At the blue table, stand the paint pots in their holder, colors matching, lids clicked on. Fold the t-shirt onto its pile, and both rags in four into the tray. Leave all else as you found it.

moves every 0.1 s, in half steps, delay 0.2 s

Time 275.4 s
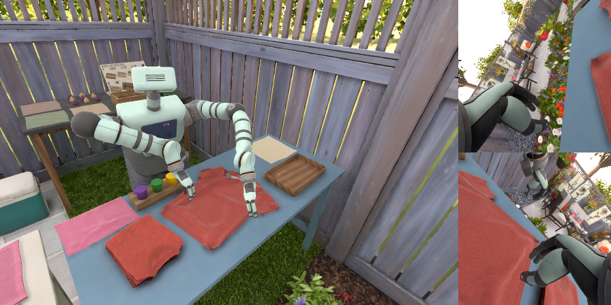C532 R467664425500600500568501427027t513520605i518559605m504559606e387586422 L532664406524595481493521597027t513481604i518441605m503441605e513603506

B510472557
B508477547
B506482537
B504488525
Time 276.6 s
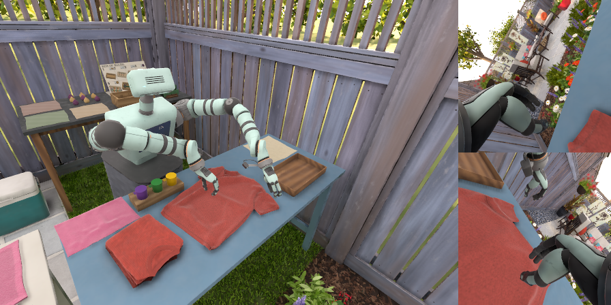C532 R487664432500600500586500449027t513520605i518559605m504559606e411586406 L555664432528595488466521592027t513481604i518441605m503441605e508602523

R506512463500504500500 L497510505501494506500
R509518444500506500500 L499516506504492510500
R511520433500506498500 L499520506504492511500
R513520431500506498500 L499522504504492511500
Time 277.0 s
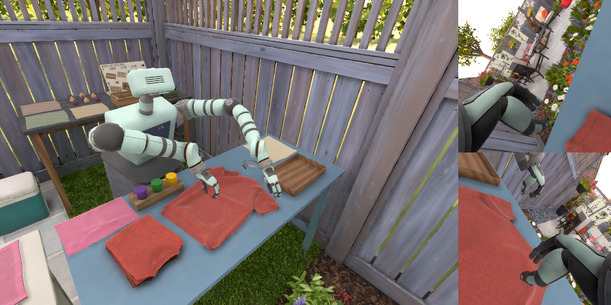C532 R488666427499600501585501448027t513520605i518559605m504559606e410588405 L555665432526596489463520591027t513481604i518441605m503441605e508603522

R513520431498506500500 L499520506504490511500
R511520431498506500500 L499520508502490514500
R511520433500506498500 L499520508502490514500
R513522433500506498500 L499520506504490511500
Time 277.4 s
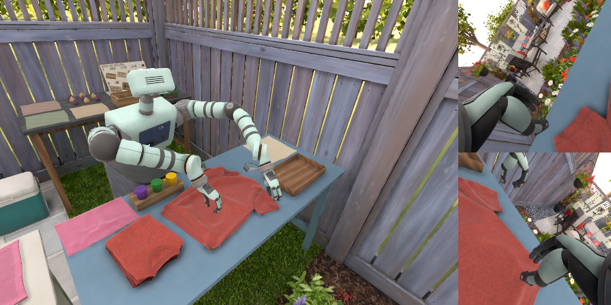C532 R491671412499600500583501444027t513520605i518559605m504559606e408594400 L556671433518598494456513589027t513481604i518441605m503441605e509608521

R513522433498506500500 L499520506504490511500
R511522433498506500500e512526498 L499522506504490511500
R512526437500506498500 L499524506502490512500
R511532445500506498500 L499530506502490512500
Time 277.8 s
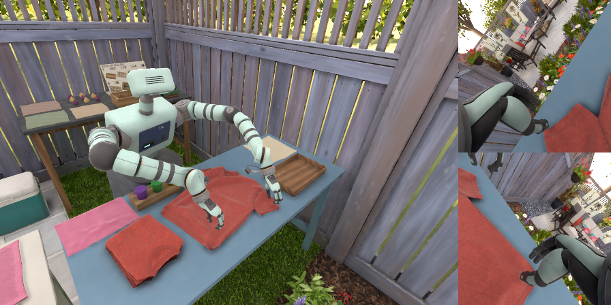C532 R494676397499600500580501440027t513520605i518559605m504559606e408600398 L556676434508600498448506585027t513481604i518441605m503441605e509613519

R506544464 L499542506
R501552484 L497554507
R499542496 L499546506500500500500
R498526502 L496528503
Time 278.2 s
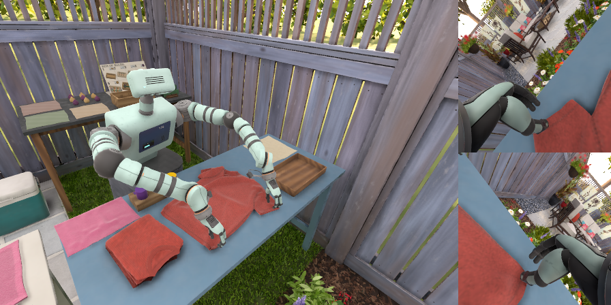C532 R496685385500600501578501437027t513520605i518559605m504559606e410607397 L556684435500600500443500582027t513481604i518441605m503441605e508619517

R497510505 L494510503
hold
R498500502
hold
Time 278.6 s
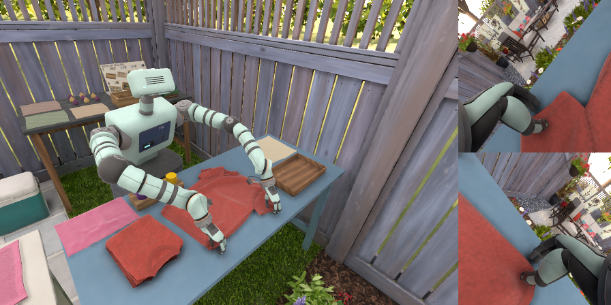C532 R496691384500600500578500437027t513520605i518559605m504559606e411612397 L556691435500600500443500582027t512480604i518441605m503441605e508625515

hold
Rt500504500i500497500m500496500 Lt500498501i500502501m500503500
Rt500506500i500495500m500494500 Lt500496500i500504500m500506499
Ri500495500 Li500505500m500506500
Rt500506500i500495500m500494500 Lt500495500i500506500m500505500
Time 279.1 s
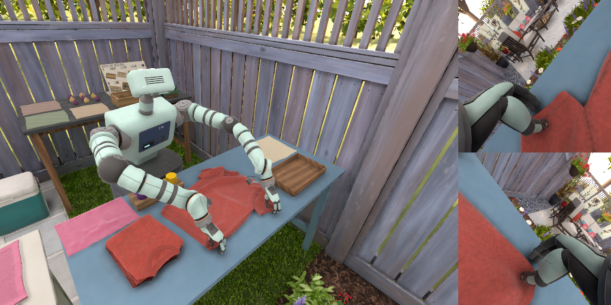C532 R496691384500600500578500437026t513520605i518558605m504559606e412612397 L556692435500600500443500582026t512480604i518441605m503441605e507625515

Rt500506500i500495500m500494500 L498498502i500505500m500505500
Rt500506500i500495500m500494500 Lt500496500i500505500m500505500
Rt500507499i500494500m500494499 Lt500495500i500506500m500505500
Rt500507499i500494500m500494499 Lt500494500i500506500m500505500
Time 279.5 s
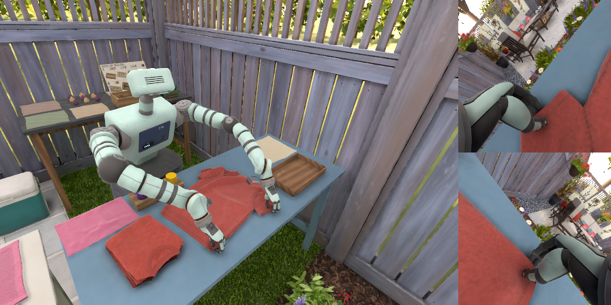C532 R496691384500600500578500437014t513525605i518552605m504551606e412612397 L556691435500600500443500582016t512476605i518447606m503448605e507625515

Rt500507500i500494500m500494500 Li500506500m500505500
Rt500506500i500494500 Lt501494500i500506500m500506500
Rt500504500i500493499m500495500 Lt501493500i500506499m500506500
Rt500502499i500492498m500493499 Lt500493499i500507498m500506499
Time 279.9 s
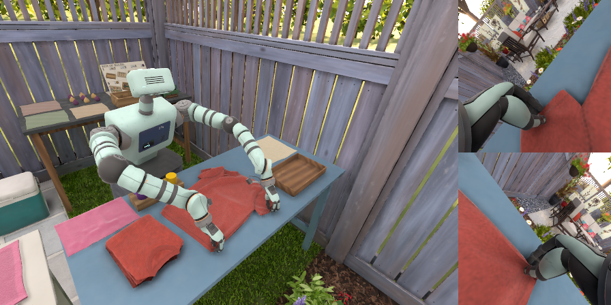C532 R496691384500600500578500437002t513531605i518546606m504545606e412612397 L556691435500600500443500582006t512472605i518454606m503454606e507625515

R498500500t501516495i499491497m500494497 Lt500492499m500505499
Rt503526490i498485494m500491495 Lt501491497i499505498m501503498
Rt504535484i497481490m501489493 Lt502480493i498511496m501506497
Rm501489493 Lt504471487i497517492m501509495
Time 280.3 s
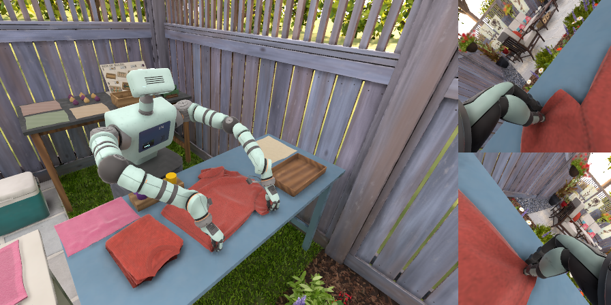C532 R496691384500600500578500437000t512530606i519542606m504542607e412612397 L556691435500600500443500582000t512469606i519458605m503459606e507625515

Ri499480490 Lt504469485i496519490m501510494
Lt504469485m500511494
Li497519490
hold
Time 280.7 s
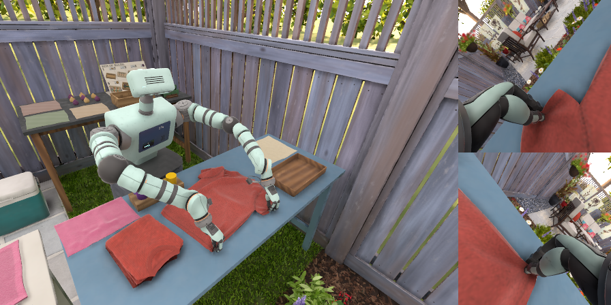C532 R496691384500600500578500437000t513532606i518544606m504543606e412612397 L556691435500600500443500582000t512467605i519458605m505460606e507625515

Lm500510494
hold
Li497519490
R498498502 L497496505
R496496503 L497490505500498500500
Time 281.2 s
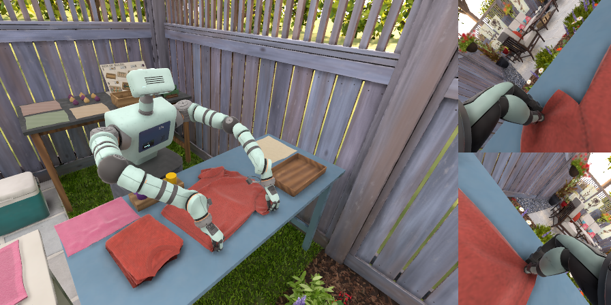C532 R496691384500600500578500437000t513533606i518544606m505543606e412612397 L556691435500600500443500582000t511467605i518459605m504460605e507625515

R495492505 L495480505500496498500e497482496
R493488507498498498500 L491466508500494498500e498466502
R491484510 L488454512500492498500
R489482510498498498500 L484454513500492498500
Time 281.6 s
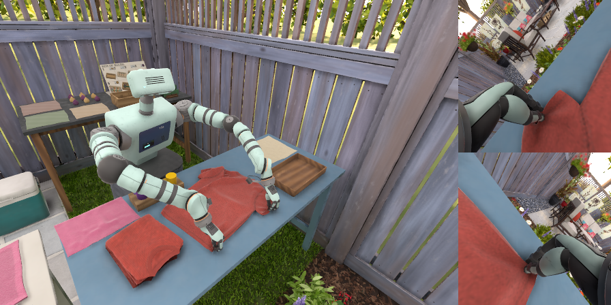C532 R496691384500600500578500437000t513533606i518544606m505543606e411611397 L556690435500600500442500581000t511467605i518459605m504460605e508622516

R489482508 L482456513498492498500
R489486508497500496500 L480460515497492496500
R489486508497498496500 L476462516497494496500
R489484508 L475462518500494498500
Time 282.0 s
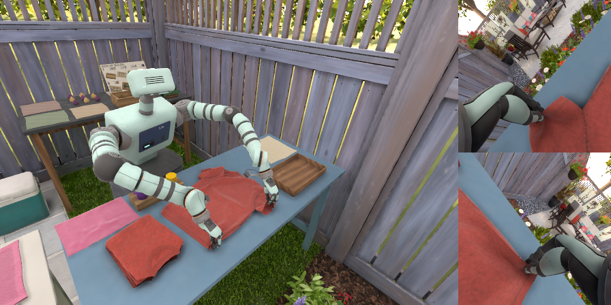C532 R494688386501600499579498438000t513533606i518544606m505543606e409609396 L554681437502600499437502577000t511467605i518459605m504460605e508610519

R488484510497498496500 L471466521500492498500
R488486510 L471470523497492496500e499470518
R488488510497500496500 L469472521497494496500e504480524
R488490510497498496500 L471474521498494498500e504484524
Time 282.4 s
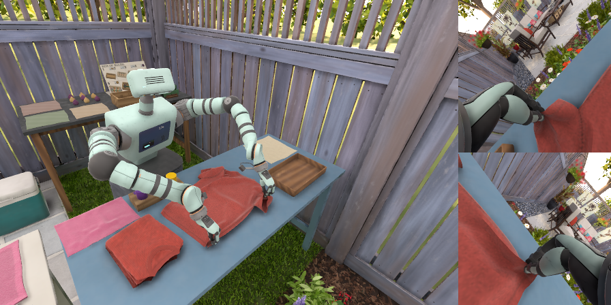C532 R492685387504600497579495439000t513533606i518544606m505543606e406607395 L549674441504600497433505574000t511467605i518460605m504461605e506598522

R489492508 L475478518498494498500e508494523
R493492505500500498500 L480482512e507502515
R495494505 L487490508500498500500e505506505
R496496503 Le502506500
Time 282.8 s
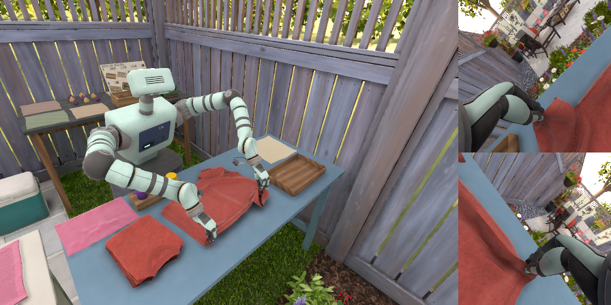C532 R490683389506600495580492440000t513533606i518544606m505543606e403606394 L543668445507600495430508570000t511467605i518460605m504461605e507593529

hold
hold
hold
hold
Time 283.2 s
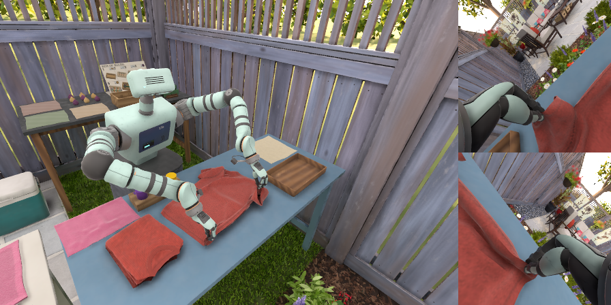C532 R490683389507600495580492440000t513533606i518544606m505543606e403606394 L542667446507600496429508570000t511467605i518460605m504461605e508593530

L498498502
hold
L500498502
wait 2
R496496503 L493496505498498498500
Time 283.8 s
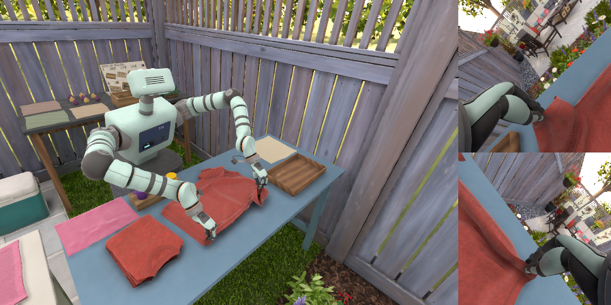C532 R490683389507600495580492440000t513533606i518544606m505543606e403605394 L542667446507600496429508570000t511467605i518460605m504461605e508593530

R495496505498498498500 L486492511
R489492508497498496500 L475488518498496498500
R486492511497500496500 L467486524497494496500
R486492511497498496500e498496500 L464484526497494496500
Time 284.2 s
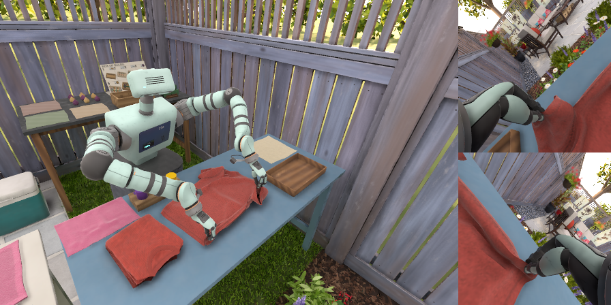C532 R489683390508600494580490441000t513533606i518544606m505543606e402605393 L540667447508600495428510569000t511467605i518460605m504461605e508592531

R486492511497498496500 L460486527497494496500
R484494511495498495500 L460488529495492497500
R484496511 L460494529495492497500
R486496511497498496500 L460494527497492496500
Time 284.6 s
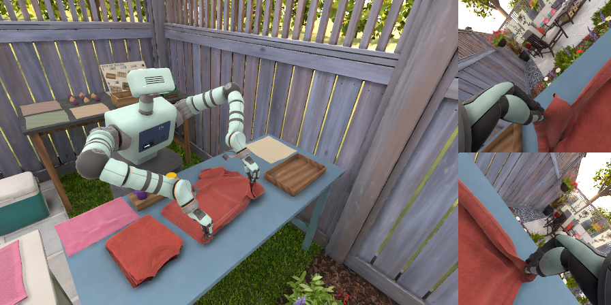C532 R486682392511599492580487442000t513533606i518544606m505543606e400604393 L533664452511599492425514565000t511467605i518460605m504461605e507587536

R486496511497498494500 L458496527497492494500e495488505
R486498511495498495500 L458500529495492495500e497492505
R486498511495500495500 L460504529495494495500e498496502
R486500511495500493500 L462508529495494497500
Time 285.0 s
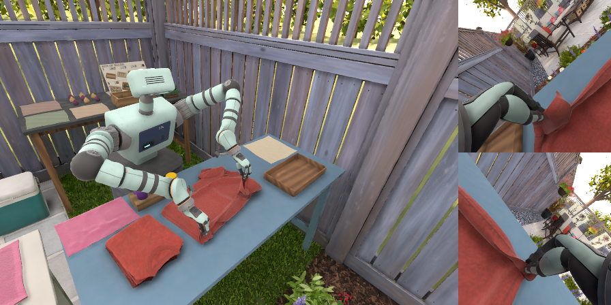C532 R483682394515598490581482444000t513533606i518544606m505543606e396605391 L524664458516598489422519560000t511466605i518460605m504461605e506584539

R488500510495498493500 L462510529495492497500
R488502510495498495500 L462516527495492495500
R488504510495498495500 L462520525495492495500e508518487
R489504508495498493500 L464522524495492495500e514532487
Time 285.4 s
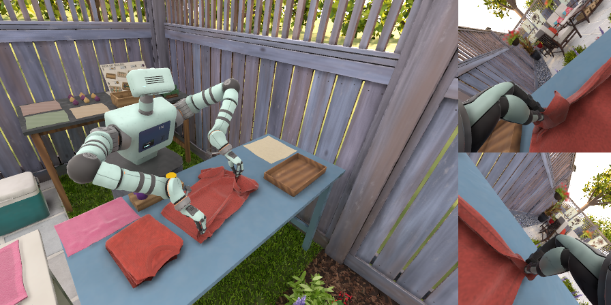C532 R481682395520597486580476445000t513533606i518544606m505543606e394607390 L516666464520597486420524554000t511466605i518460605m504461605e506584540

R489506508495498493500 L467524524493492495500e519540491
R489506508495498493500 L469528523493490493500e522552486
R489506508495498493500 L471530521493490493500e519554481
R491508506492498491500 L475534518491492493500e517562479
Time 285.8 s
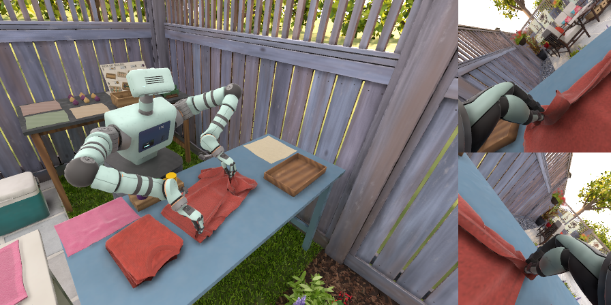C532 R479684397525595482579470447000t513533606i518544606m505543606e392609389 L509671469525595483418530548000t511466605i518460605m504461605e508589538

R493510505492498491500 L476538516491492493500e519570483
R493508505495498493500 L480538514491492493500e524594498
R493510507495498493500 L484536511493494493500e528624522
R497508507495498493500 L489528510493494495500e519612527
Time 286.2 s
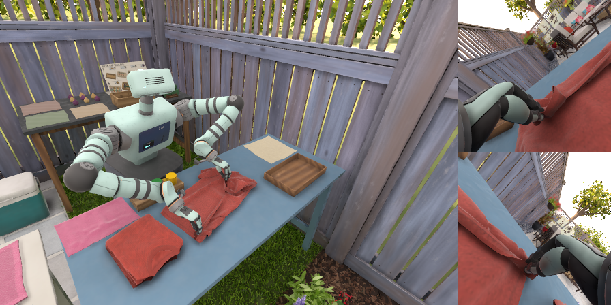C532 R477686398531593478578462450000t513533606i518544606m505543606e391613388 L504679472531593479416537540000t511466605i518460605m504461605e512602534

R499504504 L497516507495496497500e508574521
R498500502498500498500 L498506502e502538512
Le501514504
hold
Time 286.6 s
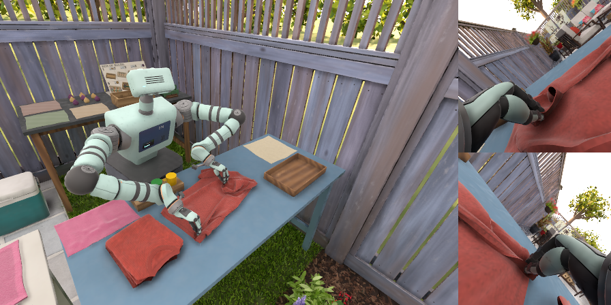C532 R477688398534591476577458452000t513533606i518544606m505543606e391616387 L502685474534591477416541536000t511466605i518460605m504461605e516624539

R498496500 L498498502
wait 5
Rt503532485 Lt505471486i497517491
Rt502523490i498487494m499494496 Lt504480491i498510495m500503497
Rt501505496i499502499m499504498 Lt502497497i499494500m499492500
Rt500492499i500507499m499510499 Lt502509499i500486500m500487500
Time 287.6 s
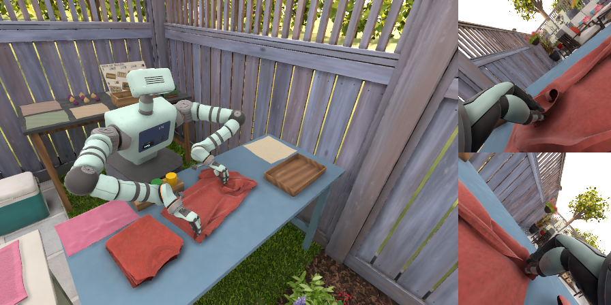C532 R477688398534591476577458452000t513533606i518544606m505543606e391617387 L502685474534591476416541536000t511466605i518460605m504461605e517625539

Rt501490499i502511500m498512500 Lt502512500i499485500m500488500
Rt501488500i502512500m499510501 Lt501514501i499487500m500487501
Rt500494500i501507500m499505500 Lt500507500i500495500m500493500
Rt500498500i501502500m500501500 Lt500502500m500497500
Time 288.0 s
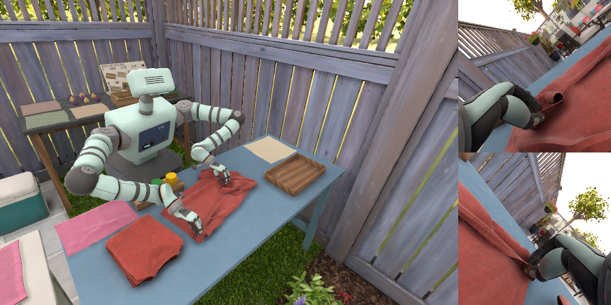C532 R477688398534591475577458452009t512529604i517550605m504551605e391617387 L502685474534591476416541536008t513471604i518449605m504451604e517625539

Ri500499500 Lt500499500
Rt500501500 Li500501500
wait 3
R497490505502500502500t500496500i500503500m500503500 L494490503502502500500t500503500i500497500m500497500
R493480505503500506500 L493480505504504501500e502494512
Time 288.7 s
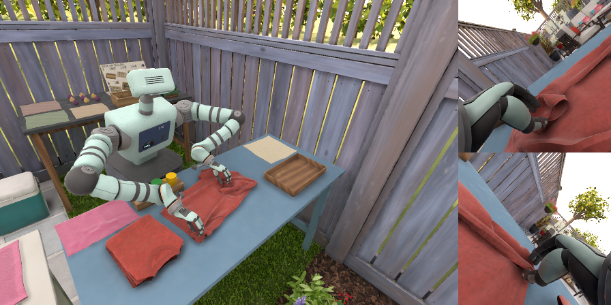C532 R477688398534591475577458452020t513523604i518556605m503556605e391617387 L502685474534591476416541536020t513477604i518444605m504445605e517625539

R491464506505500507500t500497500 L491466508507508505500t500503500e504488526
R491454508508500511500 L487454508510512509500
R493452507511500514500 L491452506512516510500
R496454503511502514500 L496454503516520511500
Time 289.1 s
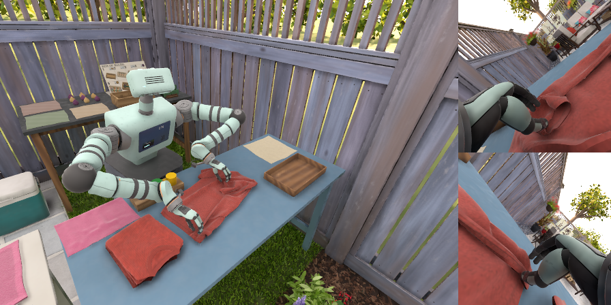C532 R476684399531592478578462451026t513520604i518558605m503558605e389613388 L501682474532592478417538540025t513479605i518442605m504442605e517624542

R500454500513504516500e504448513 L500454502519524515500
R502452500513504518500e505448517 L502454500517526515500
R502452500513504518500 L502454500515526516500
R502456500513504516500 L500456500514524514500
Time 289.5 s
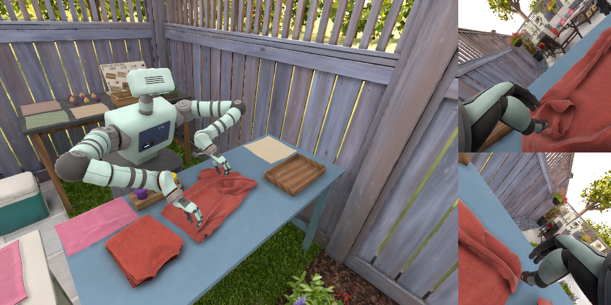C532 R475675400521597486581475447026t513520604i518558605m503559605e387602389 L500672475521597486421525556026t513480605i518442605m504442605e517613550

R500468500508504513500 L500466500512518510500
R500478500505502507500 L500478500507512507500
R500488500503500504500 L500488500
L500494500502502500500
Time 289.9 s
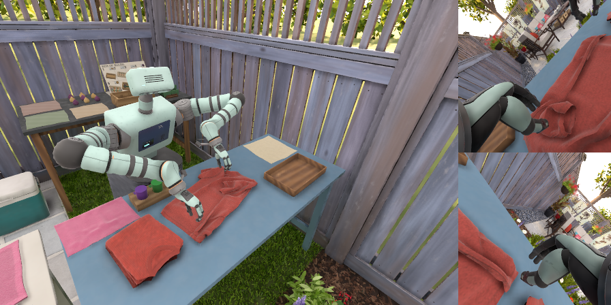C532 R475666400509599494582489443026t513520604i518558605m503559605e387594392 L500664475509599493430511571026t513480605i518442605m504442605e515605558

hold
L496498503500500500500
Lt500496500i500502500m500502500
L498500500500504500500t500494500i500504500m500504500
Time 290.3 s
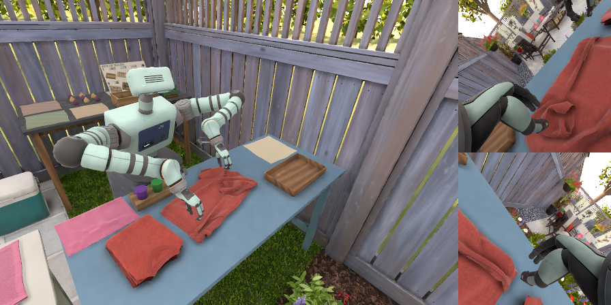C532 R475665400507600495582492443026t513520604i518558605m503559605e387593392 L500663475508600495432509573026t513480605i518442605m504442605e515604559

L500502500500512500500
L502506502500520500500t500496500i500504500m500504500
L502508502500526500500i500501500m500499500
L502510500502532500500t501491498i500505499m500502500
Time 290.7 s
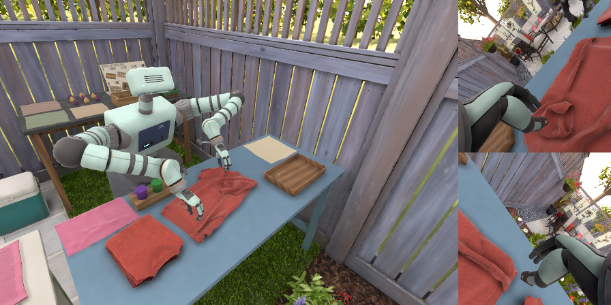C532 R475665400507600495582491443026t513520604i518558605m503559605e387593392 L500663475507600495435509575018t513476605i518445605m504445605e515605560

L502512500502534500500t500499499i500499500m500499500
L502512500502532500500t500493498i500504499m500503500
L500512500502534502500t499504501i500500501m500501501
L500512500502534502500t500499500i500501500m500501500
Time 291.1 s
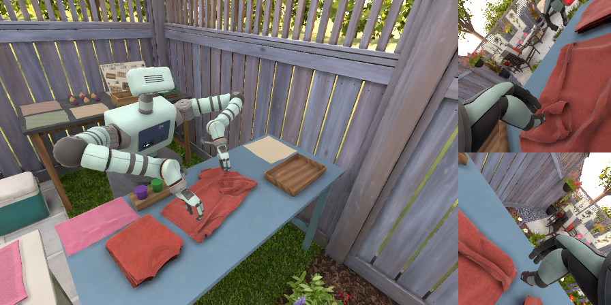C532 R475665400507600495582491443026t513520604i518558605m503559605e387593392 L501666475506600495454508588010t513470604i518448605m504446605e515608566

L502512502502534500500t500494498i500504499m500502499
L502512500502534500500t500503501i500499500m500501500
L502512500502534500500
L502514500502534502500
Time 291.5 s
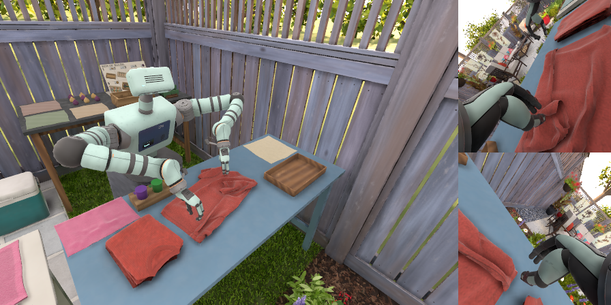C532 R475665400507600495582491443026t513520604i518558605m503559605e387593392 L502669474504600495478506597008t513469603i518449605m504447605e515610569

L502514500502534502500
L500512500500532500500
L500510500500534500500
L502512500502534500500
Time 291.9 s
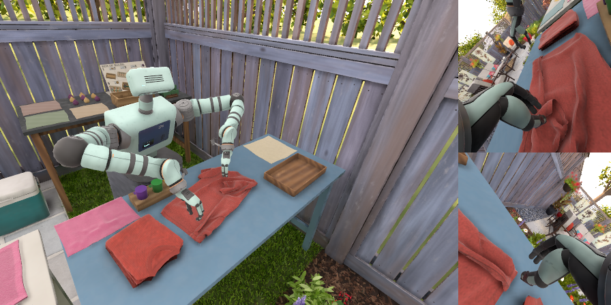C532 R475665400507600495582491443026t513520604i518558605m503559605e387593392 L502673474502600496503504600013t513473605i518448605m504448605e515612569

L502512500502534500500
L502512500502534500500
L502512500502534500500
L500512500502534500500
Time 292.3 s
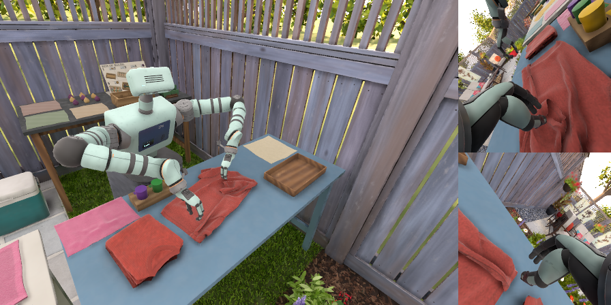C532 R475665400507600495582491443026t513520604i518558605m503559605e387593392 L503676474501600497528503596013t513473605i518447605m504448605e516614568

L500512500502534500500e506520477
L500512500502534500500
L502512500502534500500
L502510500502532500500
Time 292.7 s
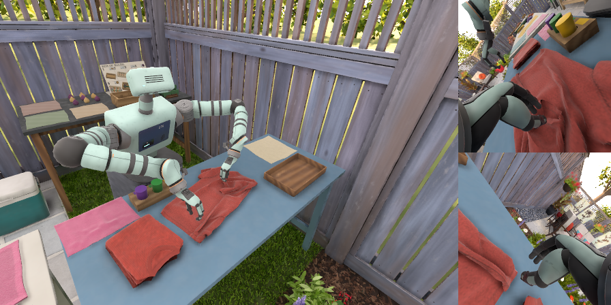C532 R475665400507600495582491443026t513520604i518558605m503559605e387594392 L503680474500600498552502586013t513473605i518447605m504448605e517619564

L500510500500530500500
L500508500500522500500
L500504500502514498500
hold
